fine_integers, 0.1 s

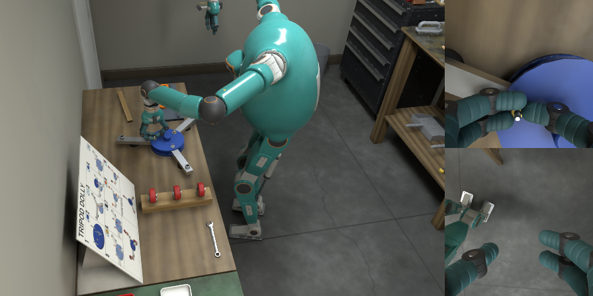R 307 -310 210, 0 0 -100, 47 -88 0, 40, tips 0 -29 145, 12 28 146, -12 28 146. L 442 370 36, -1 0 -100, -88 -48 1, 0, tips 0 11 130, 12 -2 128, -12 -12 132. Base. Camera 46 1694 1187, 6 -75 -66, -99 -13 5
30712,-31005,21002,-30447,-7600,-23,3960,0,-2903,14527,1151,2765,14647,-1151,2769,14632,44196,36984,3622,26948,-15970,-118,42,0,1080,13011,1152,-186,12763,-1152,-1157,13184,0,0,0

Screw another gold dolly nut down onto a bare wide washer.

30722,-31008,21000,-30448,-7599,-22,3934,0,-2912,14523,1151,2750,14638,-1151,2828,14627,44387,36971,3624,27950,-14090,-54,225,0,1231,13013,1152,-336,12764,-1151,-1306,13186,-1,-2,0
